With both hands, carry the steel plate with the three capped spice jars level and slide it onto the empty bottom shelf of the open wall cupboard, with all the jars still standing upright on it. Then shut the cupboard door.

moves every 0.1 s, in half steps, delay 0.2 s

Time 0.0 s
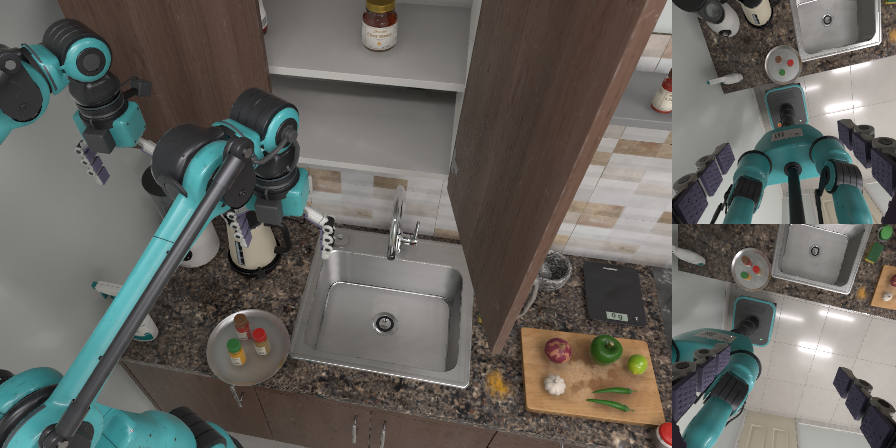C551 R481666374500600500598500481116e422640297 L418659403500600500598500481116e351638335

R497496497 L497498497
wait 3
R497500497 L497498497
R497506497e500508500 L497504497e502508501
R497512497e500516500 L497512497e502516501
R499520498e502524501 L497520497e502524501
R499526498e501530502 L499526498e501532502
R499534498e502538501 L499534498e502538501
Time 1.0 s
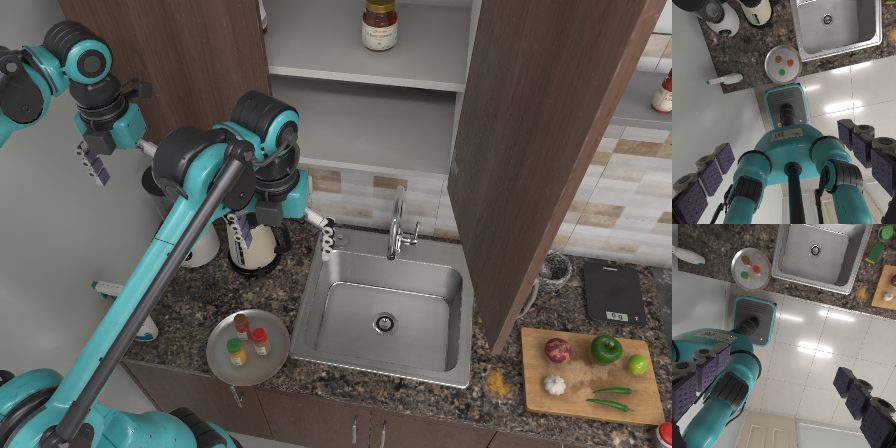C551 R481668374500600500598500481116e421642297 L418660403500600500598500481116e351639335

R497542497e500546500 L499544498e500546500
R497550497e501550498 L497550497e498550499
R497558497e499552498 L497556497e497552497
R497558497e499552498 L497558497e497552497
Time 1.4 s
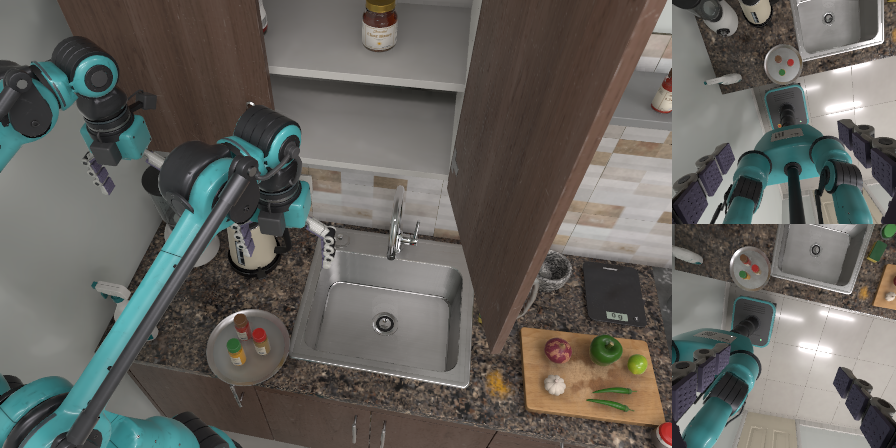C551 R481674374500600500598500481116e422648297 L418667403500600500598500481116e351645335

R497554497e499552498 L497556497e497552497
R497552497e500552500 L497554497e499552498
R497550497e500552500 L497550497e500552500
R499550498e500552500 L497548497e500552500
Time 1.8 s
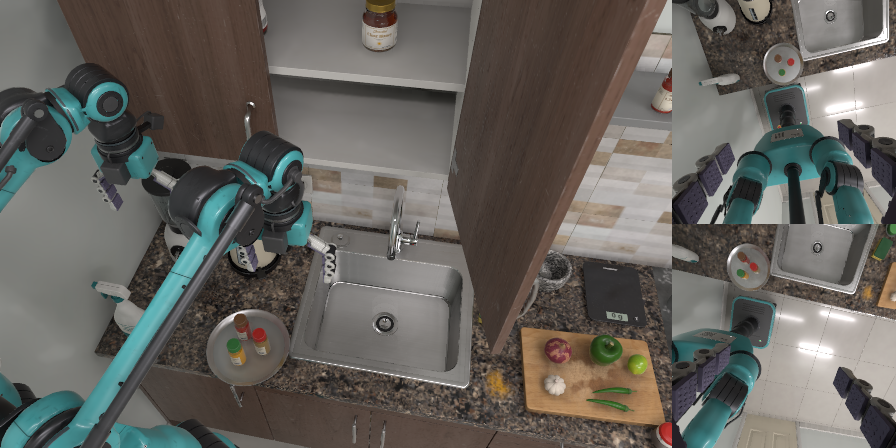C551 R481685374500600500598500481116e421657296 L418677403500600500598500481116e350654335

R499548498e502552501 L497548497e502552501
R499550498e502552501 L497550497e500552500
R497546497e502552501 L499548498e502552501
R497548497e500552500 L499548498e502552501
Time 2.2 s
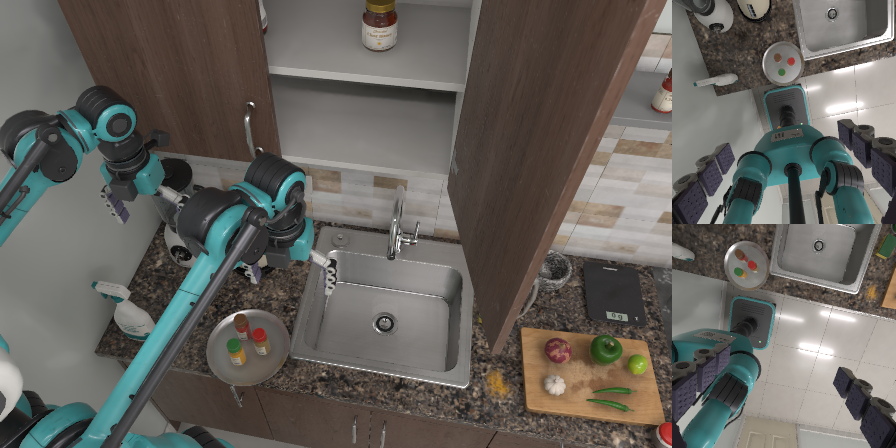C551 R481693374500600500598500481116e421666296 L418685403500600500598500481116e350663334

R496546499e502552501 L499546498e501552502
R496550499e500552500 L497550497e500552500
R497548497e500552500 L497550497e500552500
R497548497e500552500 L497548497e500552500
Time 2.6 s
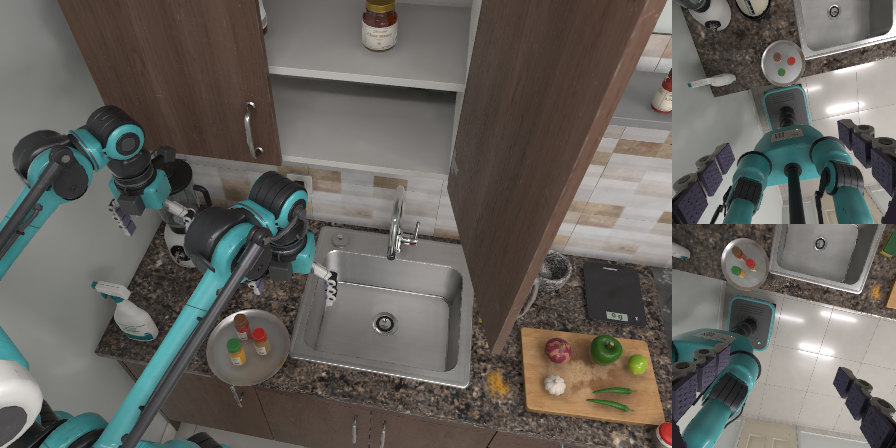C551 R481703374500600500598500481116e421675296 L418695403500600500598500481116e351672335

R499550498e500552500 L497550497e500552500
R499550498e500552500 L497548497e500552500
R499548498e500552500 L499548498e500552500
R497546497e502552501 L498546499e501552502
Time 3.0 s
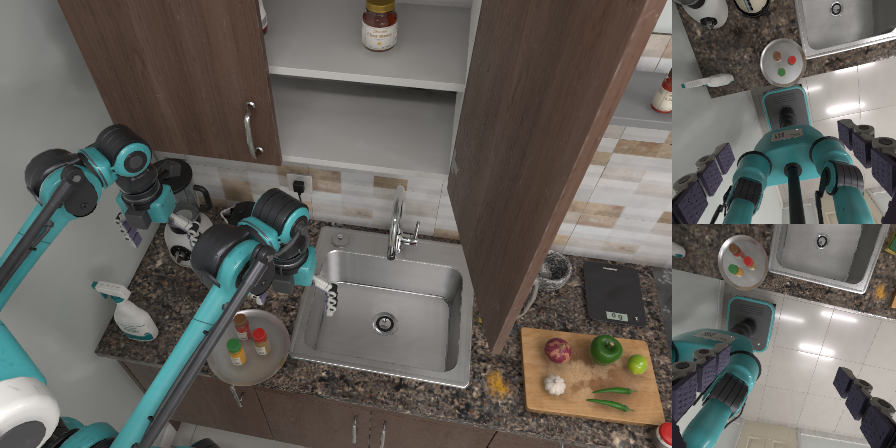C551 R481712374500600500598500481116e421684296 L418705403500600500598500481116e350681334

R497550497e500552500 L499550498e500552500
R497550497e500552500 L497550497e500552500
R499548498e502552501 L497548497e500552500
R499548498e502552501 L497550497e500552500
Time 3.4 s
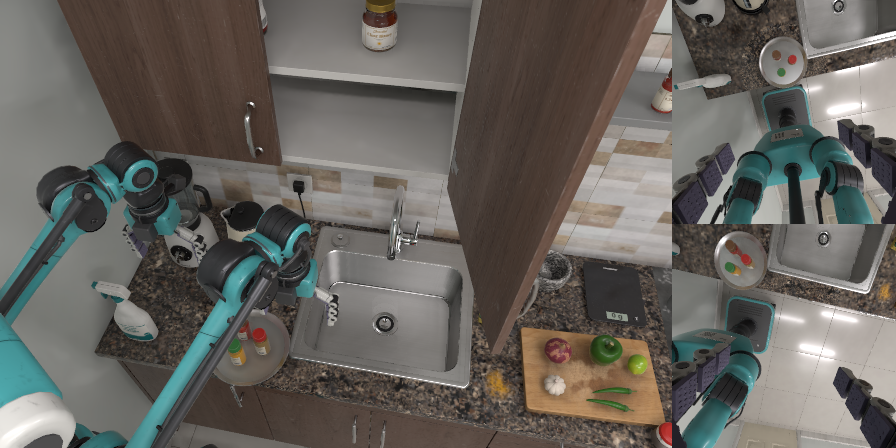C551 R481721374500600500598500481116e421694296 L418714403500600500598500481116e351691335

R499548498e502552501 L497548497e500552500
R496550499e500552500 L499550498e500552500
R497550497e500552500 L499550498e500552500
R497550497e500552500 L499552498e500552500
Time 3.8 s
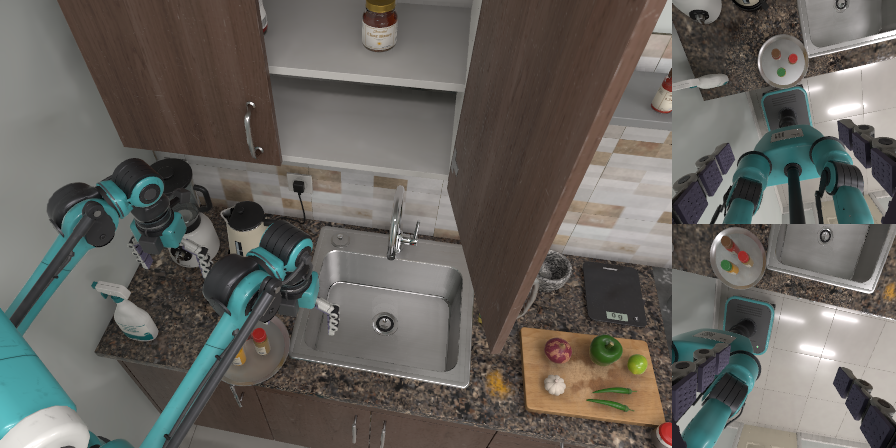C551 R481730374500600500598500481116e421703296 L418723403500600500598500481116e350700334

R499550498e500552500 L496550499e500552500
R499548498e500552500 L496548499e500552500
R498548499e502552501 L497546497e502552501
R496548499e500552500 L499548498e500552500
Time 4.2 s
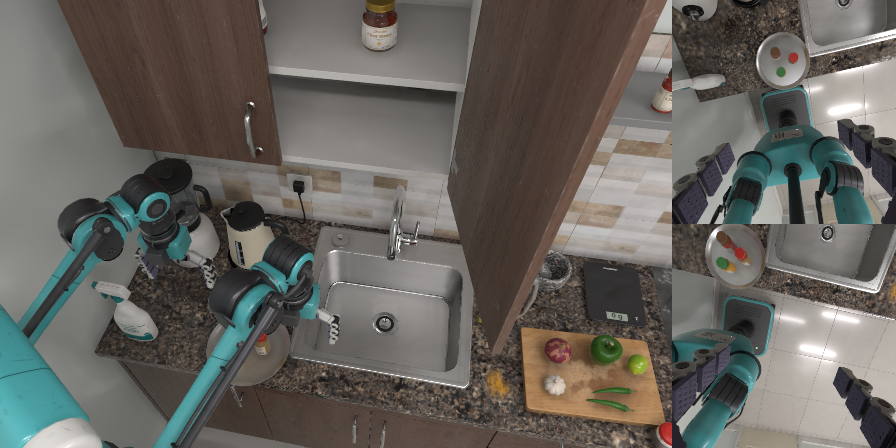C551 R481740374500600500598500481116e421712296 L418732403500600500598500481116e350709334

R497548497e500552500 L499550498e500552500
R497548497e500552500 L499550498e500552500
R499548498e500552500 L497548497e500552500
R499550498e500552500 L497548497e500552500
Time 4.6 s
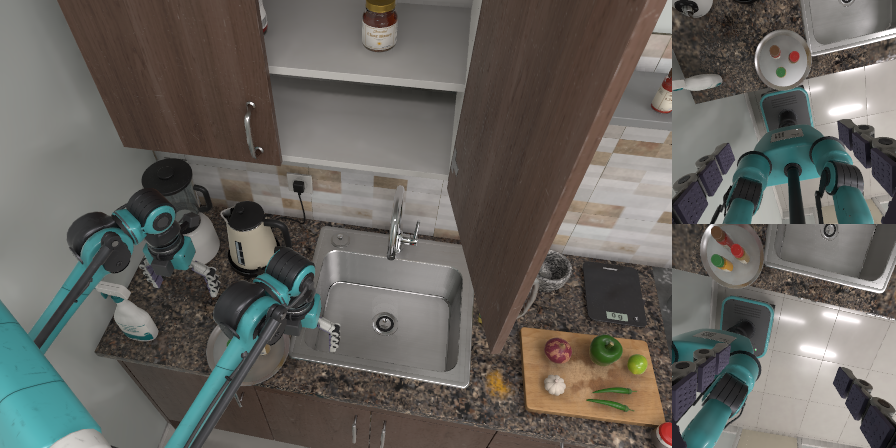C551 R481749374500600500598500481116e421721296 L418741403500600500598500481116e351718335

R499548498e500552500 L497548497e500552500
R499546498e502552501 L498546499e502552501
R497542497e503552503 L499542498e503552503
R496536499e503548505 L499536498e505550505
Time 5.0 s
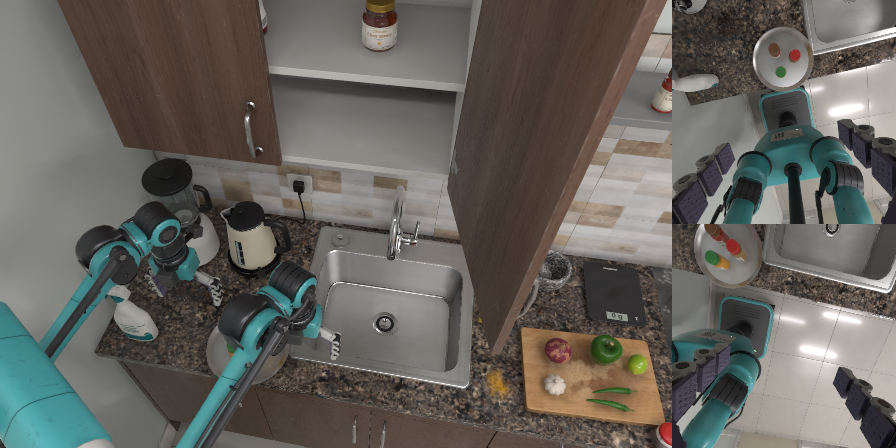C551 R481758374500600500598500481116e421730296 L418750403500600500598500481116e350727335

R498528499e503538503 L499528498e503540503
R499518498e501526502 L497520497e501528502
R499510498e500516500 L496512499e500516500
hold
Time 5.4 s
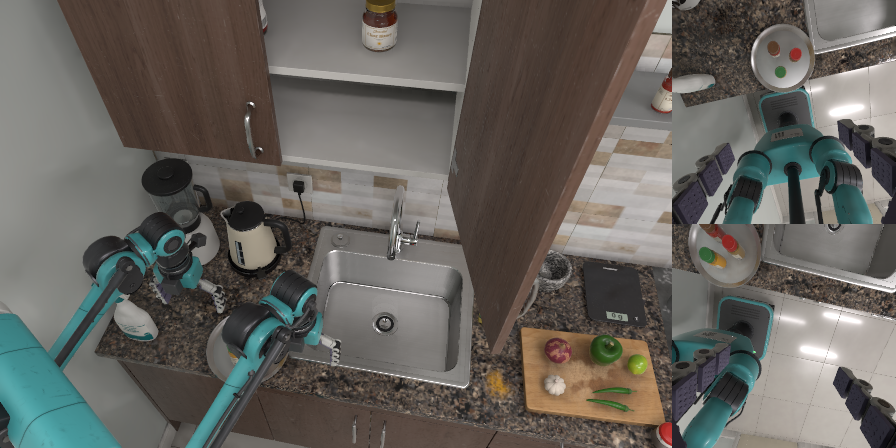C551 R481765374500600500598500481116e422739297 L418757403500600500598500481116e351736335

hold
hold
hold
R497500497
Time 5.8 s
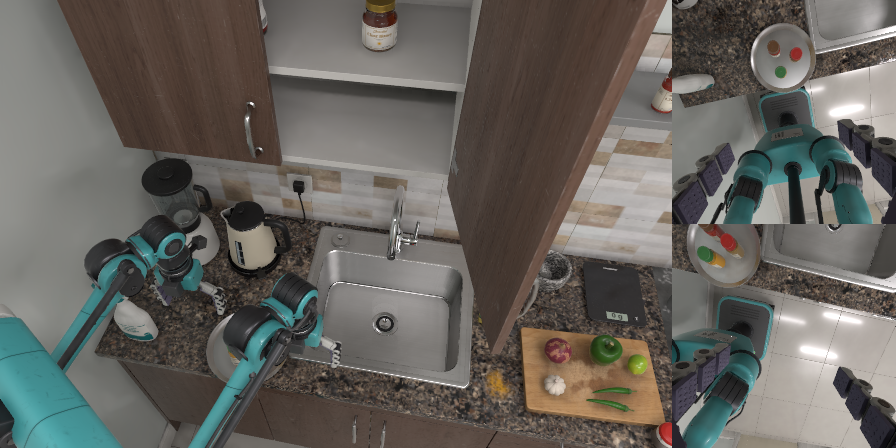C551 R481766374500600500598500481116e422740297 L418759403500600500598500481116e351738335

L499498498
hold
hold
hold
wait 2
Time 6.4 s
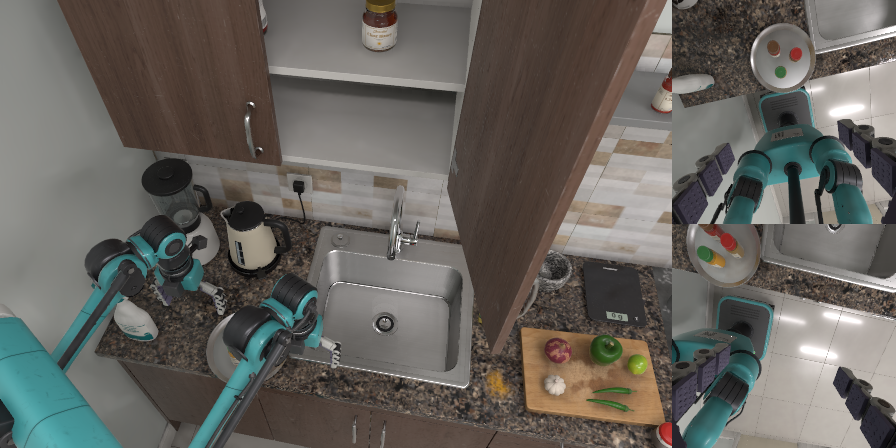C551 R481767374500600500598500481116e422741297 L418759403500600500598500481116e351738335

hold
hold
hold
hold
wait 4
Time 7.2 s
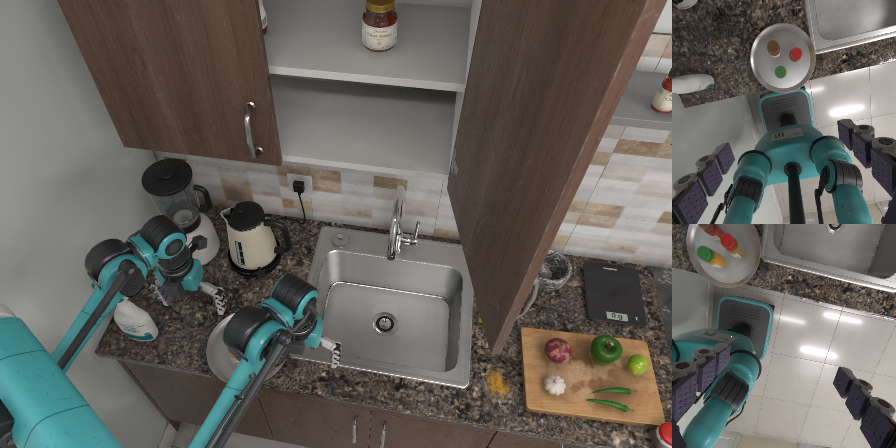C551 R481767374500600500598500481116e422741297 L418759403500600500598500481116e351738335

R499504498 L499504498
R499518498e500518500 L499518498e499518498
R499532498e500536500 L497534497e500536500
R498538499e501546502 L497540497e501546502
R498530499e501538502 L499530498e501538502
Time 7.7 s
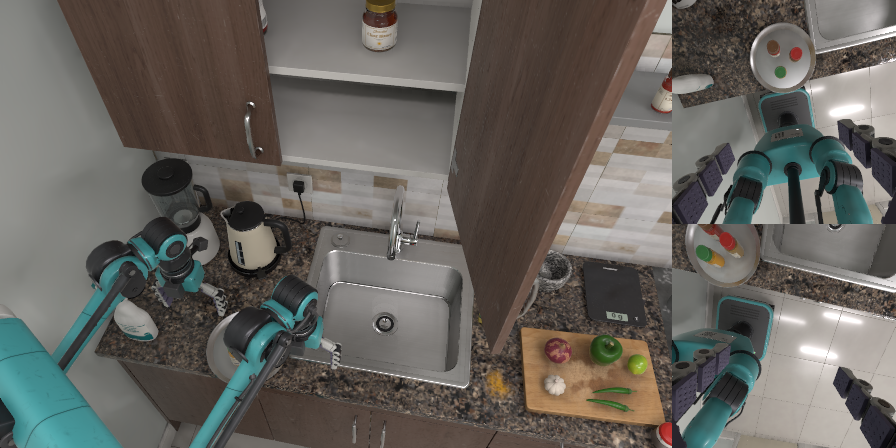C551 R481769374500600500598500481116e421741296 L418761403500600500598500481116e351738335

L499514498
hold
hold
hold
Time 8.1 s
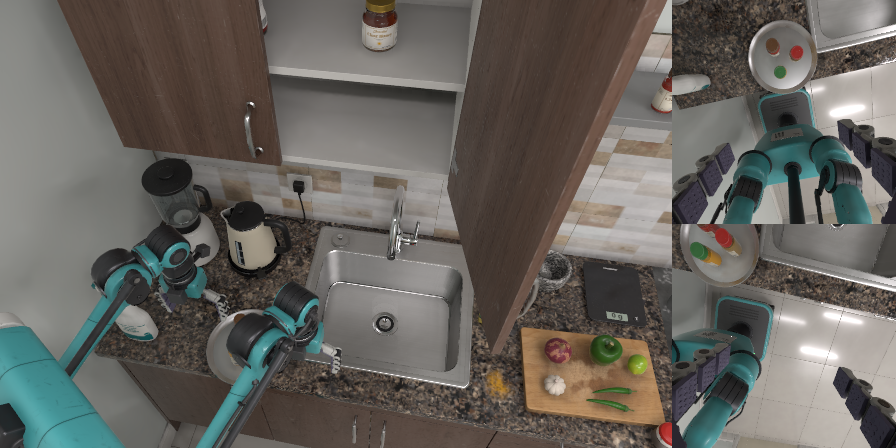C551 R481774374500600500598500481116e422748297 L418766403500600500598500481116e351745335

hold
R496504501502500501460 L500508500503496497460
R494510507503502503460 L501518502506490493460
R490520512505504504460 L503532505511482491460
R487528517507504506460 L505544505516476486500
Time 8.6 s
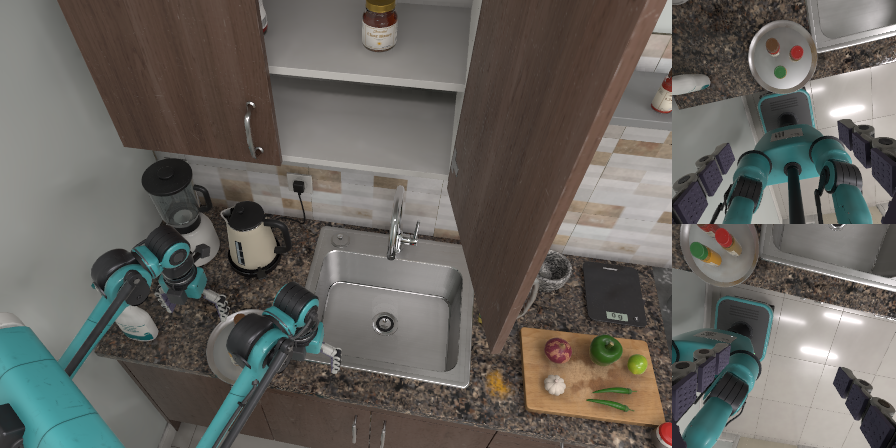C551 R481774375500600500598500481116e422748297 L418767403500600500598500481116e351745335

R486536521509504507460 L507552506519472485460
R485540523510506509460 L506558508521468483460
R485542525510506509460 L506558508522468481460
R485542525510506509470 L506560508522466481460
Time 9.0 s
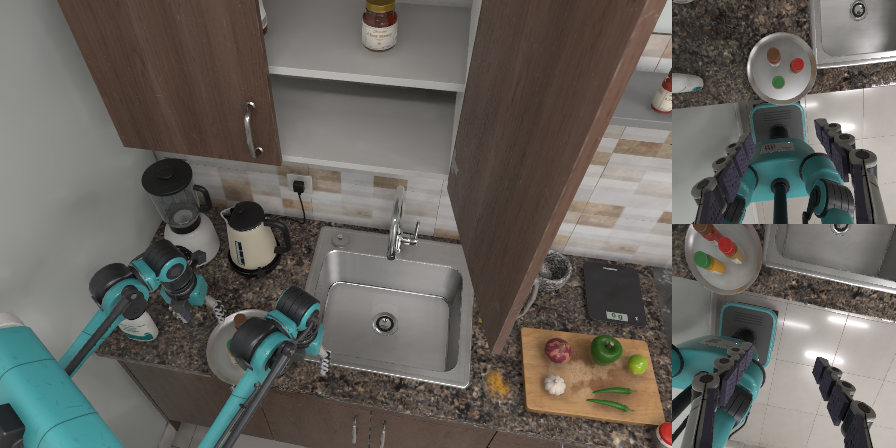C551 R479779378496600503598504478067e421748296 L419774404507599509600494494075e344745328

R485542525510506509500 L506560508522468481480
R485542525512506510500 L506560508520468481500
R484542527512506510500 L506560508520468481500
R484542527512506510500 L505558505522466481500
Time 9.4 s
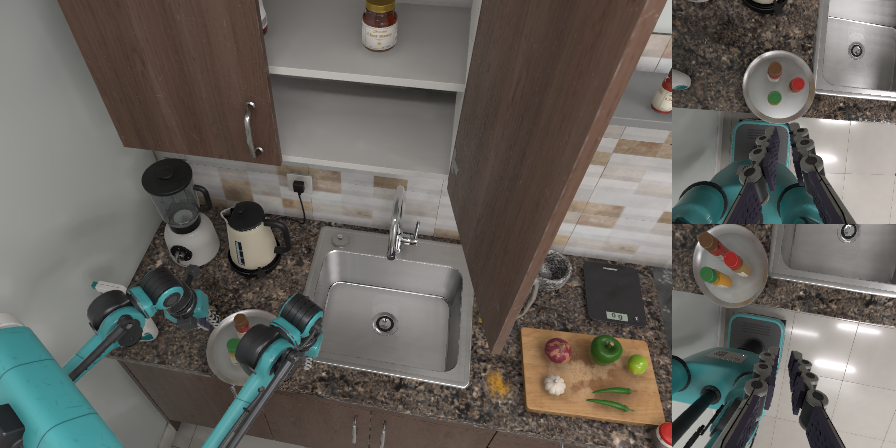C551 R477787382491599509596511475014e420749294 L421785406514596524598483512015e335746321

R484542527510506509500 L505558505522466481500
R485544525512506510500 L503558505522468481500
R485544525512506510500 L501560504519468483500
R484546527512508510500 L499560502519468483500
